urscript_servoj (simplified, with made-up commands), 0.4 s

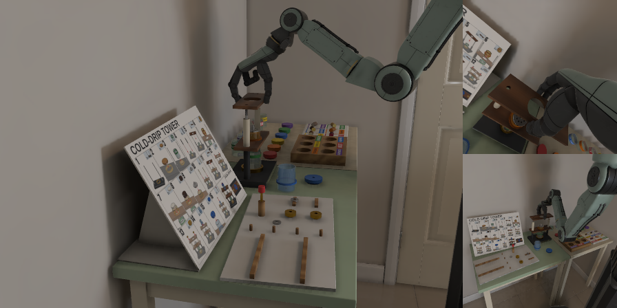R joints 51 21 102 9 -87 -14, 498 -438 259, -1 -2 -100, 82 -57 1, 68, tips 20 10 149, 31 97 150, 9 97 150, -13 52 67. Torso joints 781. Base. Camera 1053 879 529, -33 -89 -30, -94 35 -1
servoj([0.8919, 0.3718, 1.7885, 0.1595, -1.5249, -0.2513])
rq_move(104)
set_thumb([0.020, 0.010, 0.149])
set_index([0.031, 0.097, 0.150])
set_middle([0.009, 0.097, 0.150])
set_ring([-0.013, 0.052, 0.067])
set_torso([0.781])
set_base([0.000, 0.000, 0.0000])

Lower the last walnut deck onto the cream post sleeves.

servoj([0.8917, 0.3616, 1.7748, 0.1603, -1.5012, -0.2550])
rq_move(136)
set_thumb([0.020, 0.033, 0.147])
set_index([0.030, 0.086, 0.149])
set_middle([0.008, 0.085, 0.148])
set_ring([-0.013, 0.051, 0.068])
